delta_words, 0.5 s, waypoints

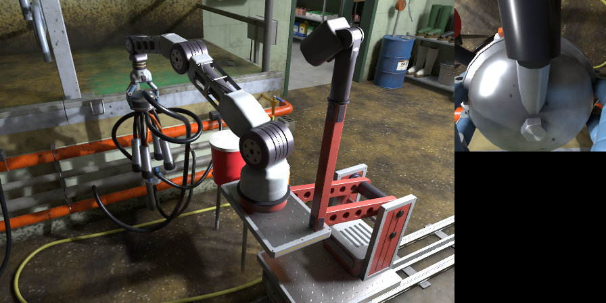R -387 552 1435, -1 100 -3, -90 -2 -43, 102, tips 20 -59 147, 18 58 147, -18 57 147, -18 -55 147. Base. Camera 1462, 0 50 87, 100 0 0

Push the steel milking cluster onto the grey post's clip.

R left 2 down 8 away 5 tipnear 1 ccw 1 tipleft 2 close 15t499538499i500447496m500448495r500556488 B500500500
